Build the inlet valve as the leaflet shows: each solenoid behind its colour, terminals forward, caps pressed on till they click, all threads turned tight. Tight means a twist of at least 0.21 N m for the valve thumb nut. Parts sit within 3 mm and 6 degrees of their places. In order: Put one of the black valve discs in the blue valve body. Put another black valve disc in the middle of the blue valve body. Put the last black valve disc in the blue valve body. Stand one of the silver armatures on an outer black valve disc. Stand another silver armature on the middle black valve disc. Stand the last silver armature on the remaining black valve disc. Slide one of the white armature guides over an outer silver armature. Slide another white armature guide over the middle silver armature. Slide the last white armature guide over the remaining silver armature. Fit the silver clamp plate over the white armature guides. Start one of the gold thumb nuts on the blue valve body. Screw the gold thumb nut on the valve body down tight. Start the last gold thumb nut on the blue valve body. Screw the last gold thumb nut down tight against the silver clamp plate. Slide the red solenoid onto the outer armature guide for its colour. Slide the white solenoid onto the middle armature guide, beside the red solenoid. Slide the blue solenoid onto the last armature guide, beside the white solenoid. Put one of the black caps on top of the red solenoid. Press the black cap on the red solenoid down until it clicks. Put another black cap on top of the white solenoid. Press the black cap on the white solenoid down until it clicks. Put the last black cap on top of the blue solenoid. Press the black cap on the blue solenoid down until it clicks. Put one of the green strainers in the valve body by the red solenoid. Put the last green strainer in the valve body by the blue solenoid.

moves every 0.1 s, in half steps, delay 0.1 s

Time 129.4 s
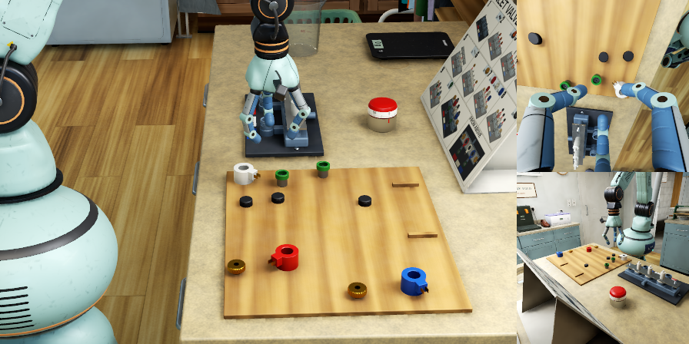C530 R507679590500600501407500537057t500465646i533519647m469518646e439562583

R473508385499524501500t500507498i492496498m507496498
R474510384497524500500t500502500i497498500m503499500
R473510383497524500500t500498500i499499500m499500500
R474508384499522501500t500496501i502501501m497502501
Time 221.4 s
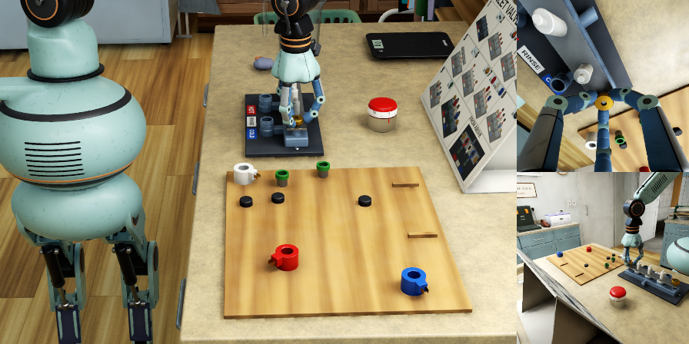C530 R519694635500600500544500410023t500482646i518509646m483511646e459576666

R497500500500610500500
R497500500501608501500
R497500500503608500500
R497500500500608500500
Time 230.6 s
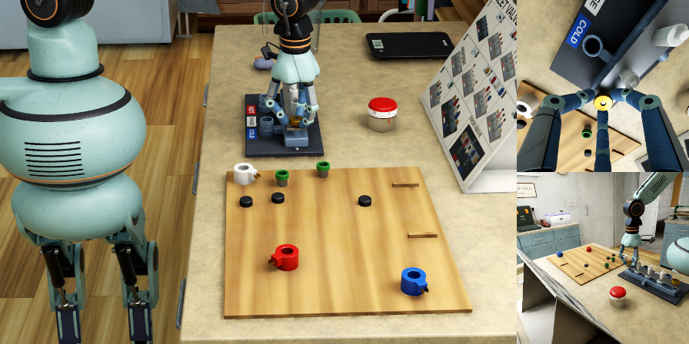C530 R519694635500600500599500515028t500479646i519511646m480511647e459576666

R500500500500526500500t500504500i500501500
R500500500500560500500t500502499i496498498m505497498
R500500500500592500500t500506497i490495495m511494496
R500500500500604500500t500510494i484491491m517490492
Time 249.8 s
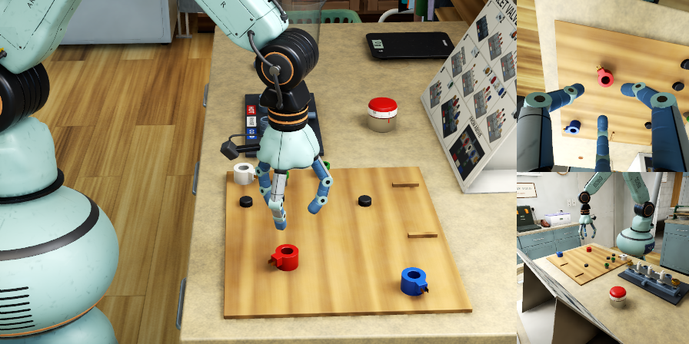C530 R513682530500600500526500597062t500461646i534519647m466519647e449565557

R497518503500436500500
R499532504500452500500
R499544504500472500500
R499544501500488500500
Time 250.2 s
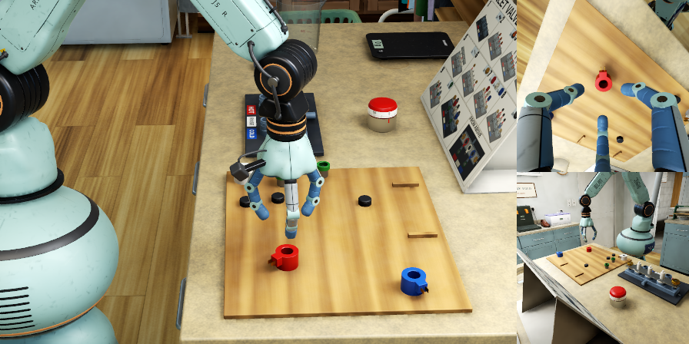C530 R512687531500600500485500599062t500461646i534519647m466519647e451567557

R500538500
R500520500
R500506500
R500500500
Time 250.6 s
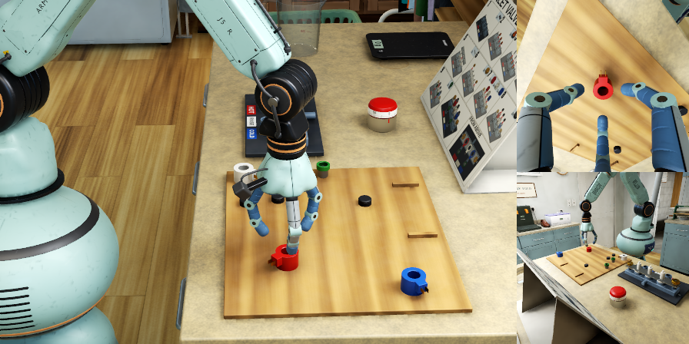C530 R512694532500600500482500598062t500461646i534519647m466519647e455570556

hold
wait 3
R500514500t500504500i496498500m505498500
R501530501
R501538501i496498500
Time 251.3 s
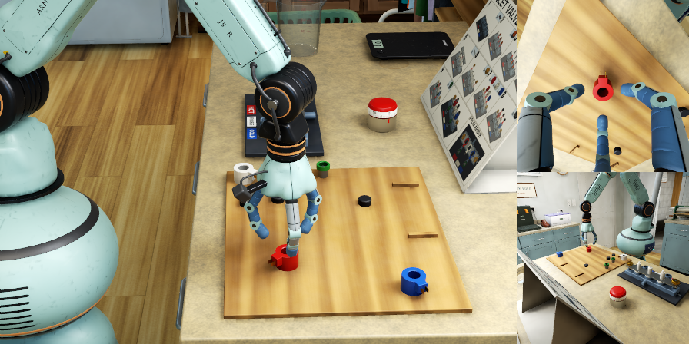C530 R512696532500600500483500598058t500462646i532518647m468518647e456570555

R500538500t500504500i496498500m504497500
R500530500t500504500i496498500m504497500
R500520500i496498500m504497500
Rt500504500i496498500m504498500
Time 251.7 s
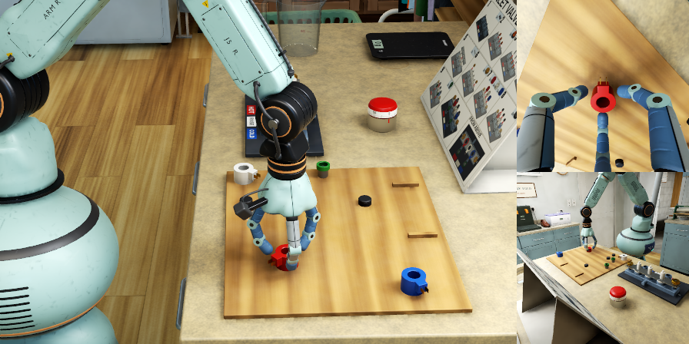C530 R512703532500600500482500598048t500467646i528516647m473515647e460574554

R500502500t500504500i496498500m504498500
Ri496498500m504498500
Rt500504500i496498500m504498500
Rt500504501i496497500m504498500
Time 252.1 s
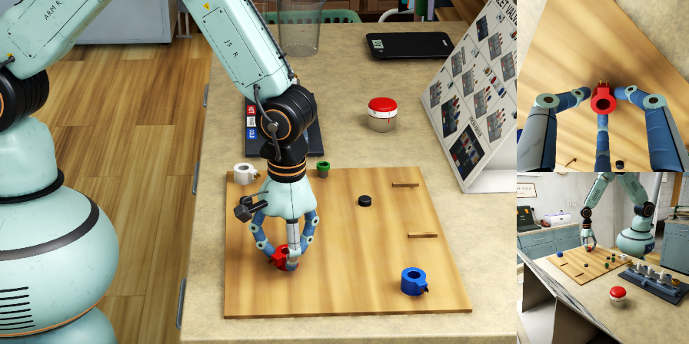C530 R512704532500600500482500598038t500472646i524514647m477513647e461574554

Ri500499500m501500500
Rt500504501i501500500
R500498500t500503499i495497498m505497498
R500484500t500507497i487493495m512493495
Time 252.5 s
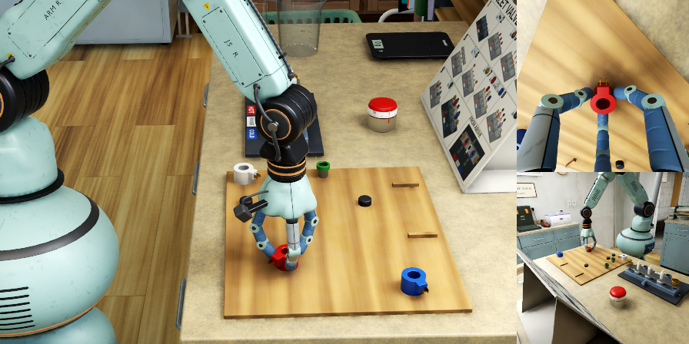C530 R512704532500600500482500598036t500475647i524513647m478513647e461574554

R501466504t500511494i481490491m518489491
R500446520t500512494
R500434542500502500500m517491492
R504440575500506500500m517492492
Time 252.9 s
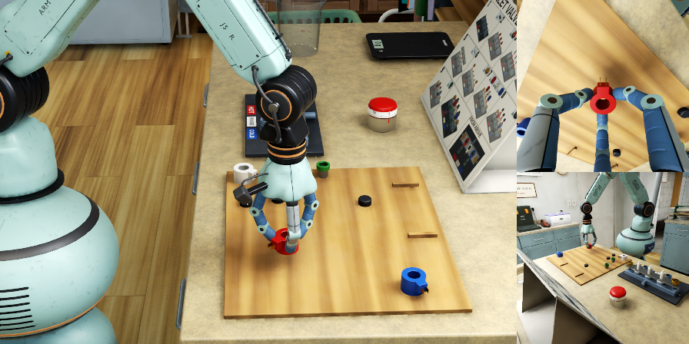C530 R512695535500600500483500599032t500476646i522512646m479511646e457571556

R507456603500510500500
R509470619500516500500
R507476623501518501500
R506478624501520501500
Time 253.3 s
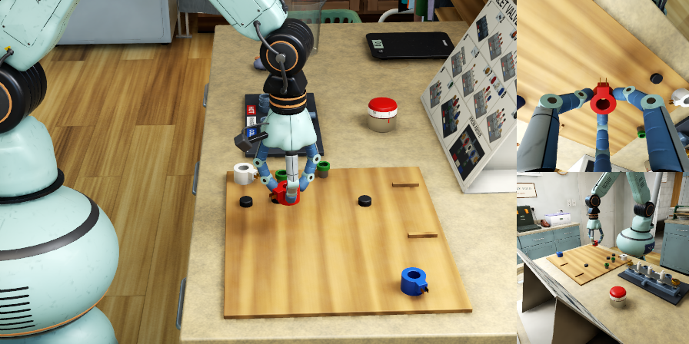C530 R514686558500600499492501600032t500476646i522512646m479511646e450565568

R507480623503520500500
R509480624503520500500
R509478624503520500500
R506480624501522501500
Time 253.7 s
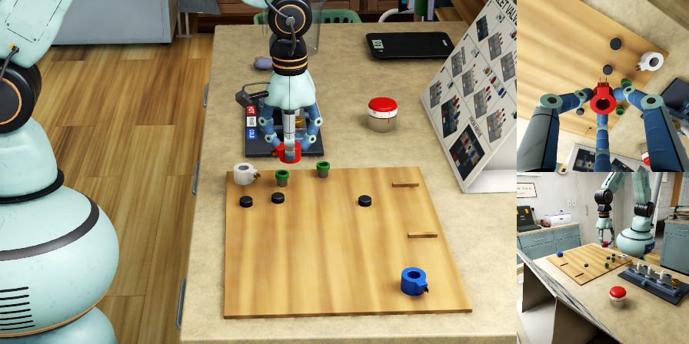C530 R515681585500600499507501600032t500476646i522512646m479511646e446565579

R506480624501522501500
R507480623503520500500m518493492
R509480622503520500500
R509478624503520500500
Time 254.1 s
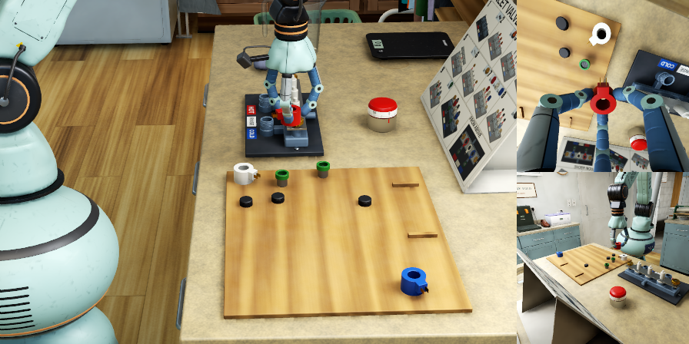C530 R516677612500600499523501597032t500476646i522512646m480511646e445567590

R507480623503520500500
R507480623503520500500
R509480624503520500500
R509480624501520499500
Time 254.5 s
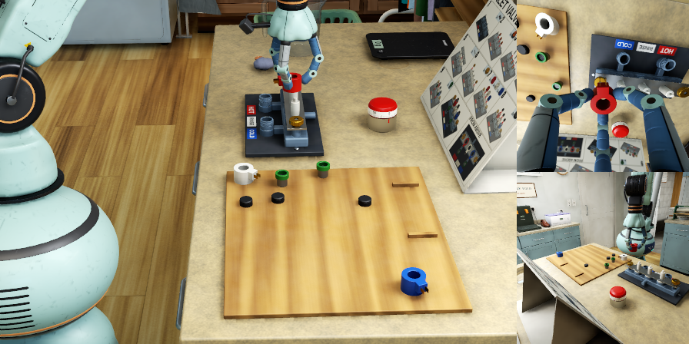C530 R518672639500600500538500592032t500476646i522512646m480512646e447573600

R509480624500518500500
R507488617501512501500
R507498612503508500500
R506522588
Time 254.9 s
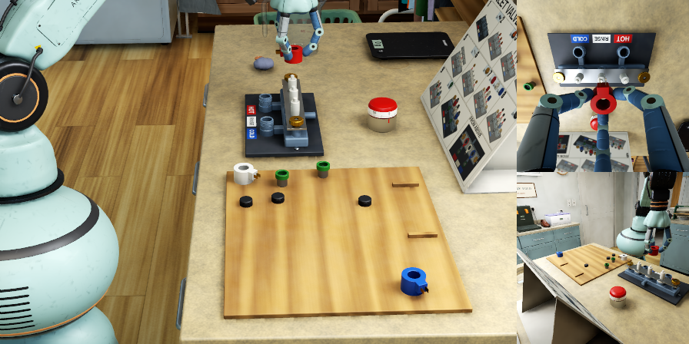C530 R519669666500600499549501587032t500476646i522512646m480512646e451585613

R504542561
R503546531
R503538508
R500522500
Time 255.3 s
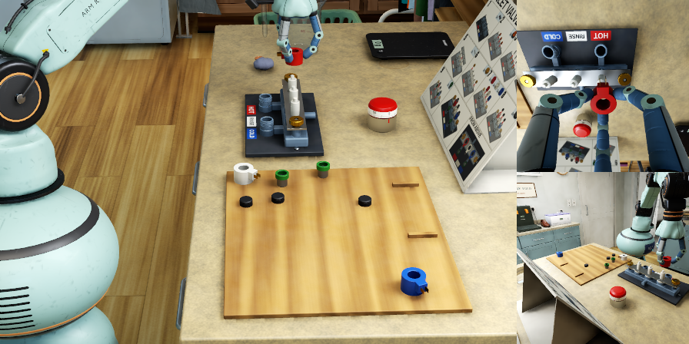C530 R520677677500600499550500587032t500476646i522512646m480512646e455597621

R499508499
hold
hold
hold
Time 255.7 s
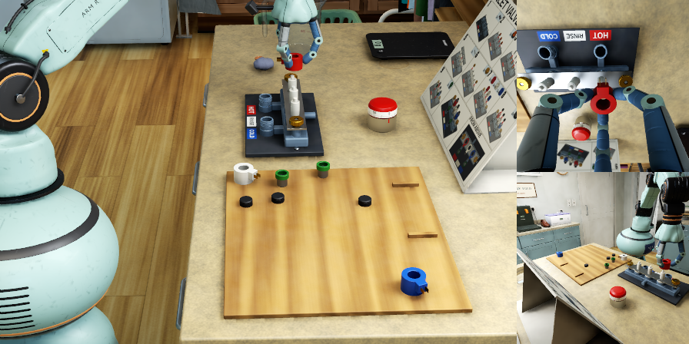C530 R520679677500600500549500587032t500476646i522512646m480512646e455597621

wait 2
R496512496500502500500
R494524492
R497532494
R499534499
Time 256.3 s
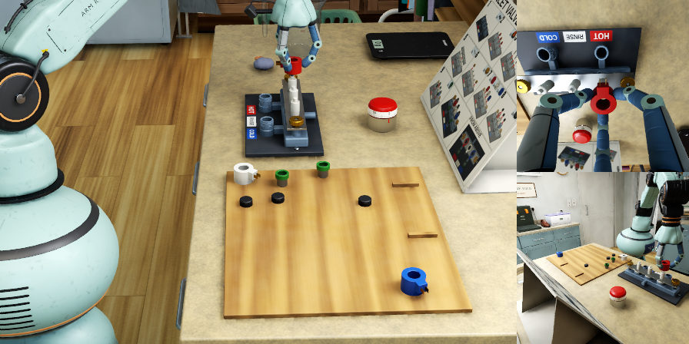C530 R519682676500600500550500586032t500476646i522512646m480512646e455597621

R500536500i482492492m517492492
R500534500
R500530500
R500524500
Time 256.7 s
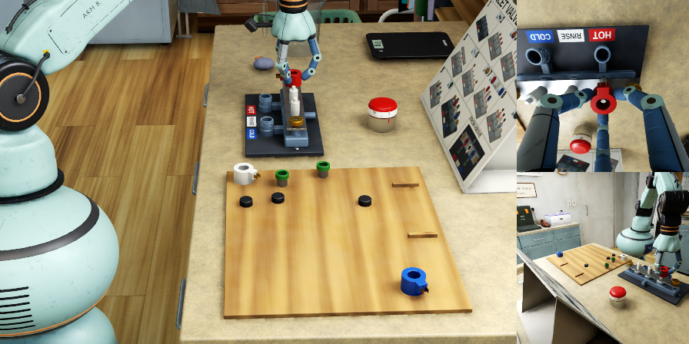C530 R519689676500600500550500586032t500476646i522513646m480512646e456599622

R500512500
hold
hold
R500500500t500506498i491496497m509496497
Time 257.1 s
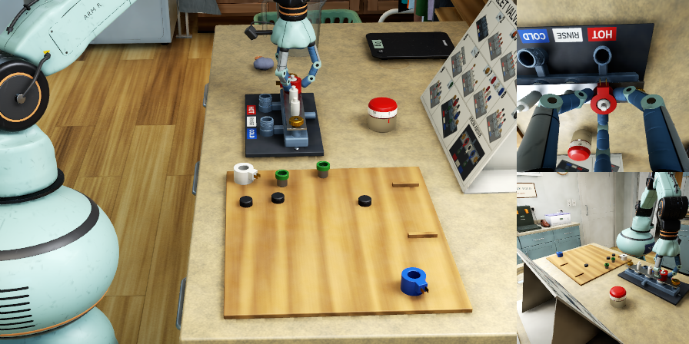C530 R519692676500600500550500586032t500476646i522513646m480512646e457600622

Rt500499500i499500500m501500500
Rt500498500i502501500m498501500
Rt500496500i503502500m497502500
Rt500493500i505503500m493504500
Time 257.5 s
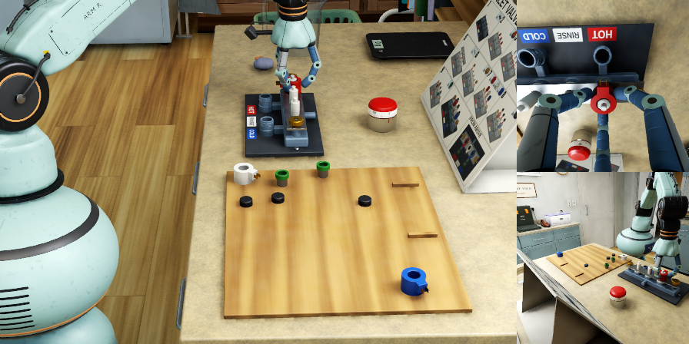C530 R519692676500600500550500586036t500474646i524514647m478513647e456600622

R500496500t500493501i505503500m493504500
R500484500t500496501m495503500
R500472500
R500466500
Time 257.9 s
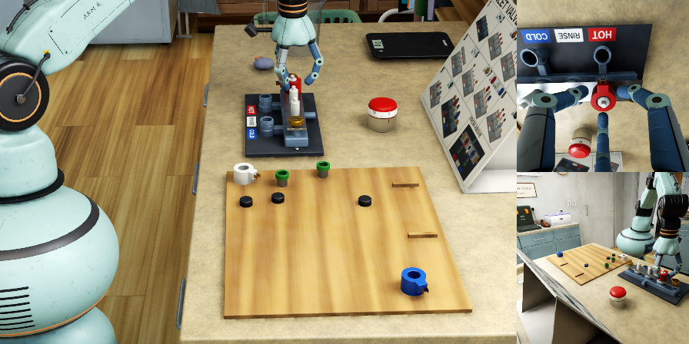C530 R519690676500600500550500586049t500467647i528516647m472517647e456600622

R500468500
R499480499
R500492500
hold
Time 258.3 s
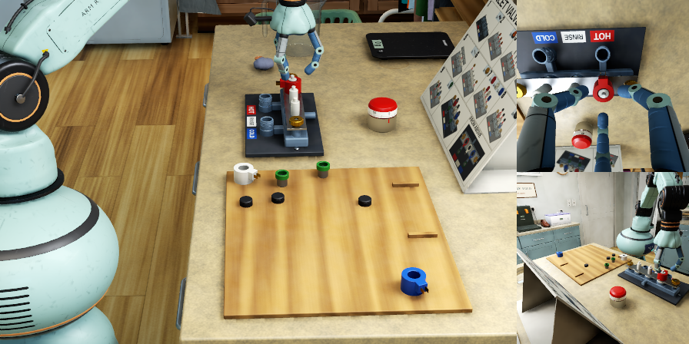C530 R519684676500600500550500586050t500468647i529517647m471517647e455597621

hold
hold
hold
R499480496t500493500i505503500m495503500
R496460487500498500500
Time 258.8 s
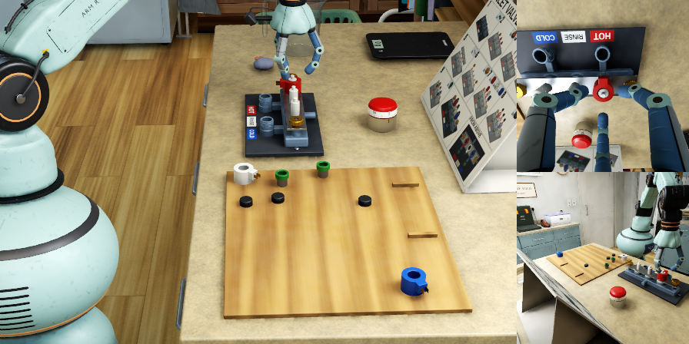C530 R519684676500600500550500586050t500467647i529517647m471517647e455597621

R487456467500496500500
R479464442499494501500
R470482414499488501500
R464500397500482500500
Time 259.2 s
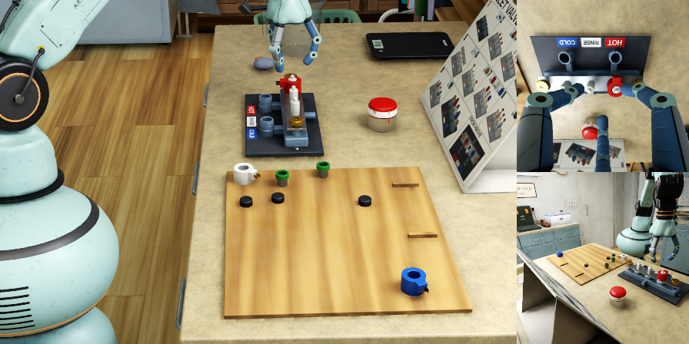C530 R516676667500600500547500588062t500461647i534520647m467520647e451588616

R460508384500480500500
R459510383499480501500
R457510381499480501500
R457510381497480500500
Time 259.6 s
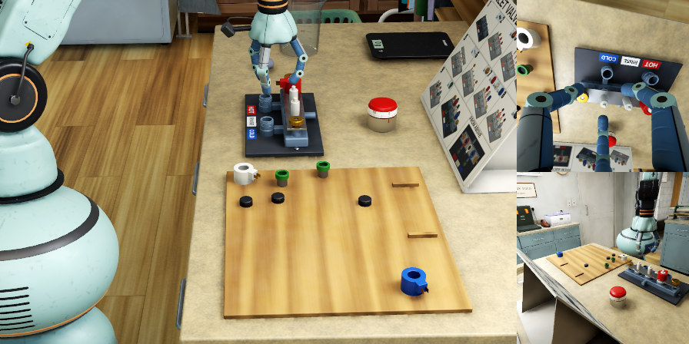C530 R507677641500600501533499594062t500461647i534520647m467520647e443572604

R459510383497480500500
R460510384497480500500
R462514388499482501500
R466522401499488501500
